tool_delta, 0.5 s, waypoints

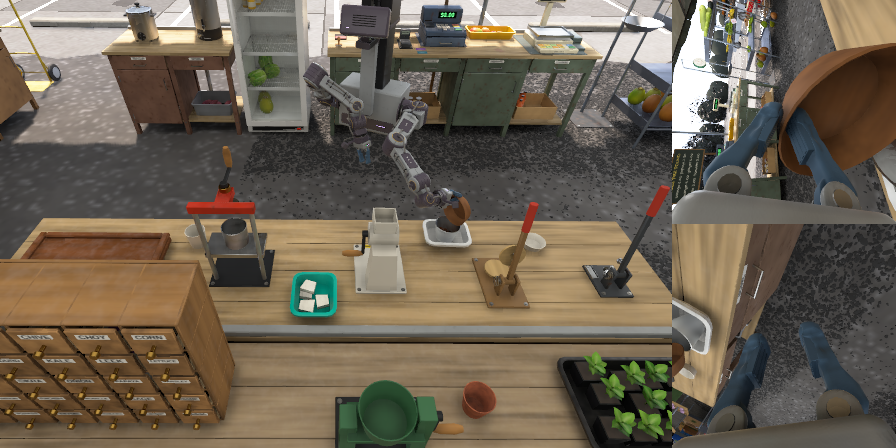R 141 1015 1503, 20 95 -23, -61 31 73, 26. L 512 1025 1249, 87 26 41, -21 96 -17, 3. Base. Camera 1247, 1 69 73, 100 -1 0

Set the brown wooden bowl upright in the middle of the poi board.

R500500500 L499490523456499501497 B500500500
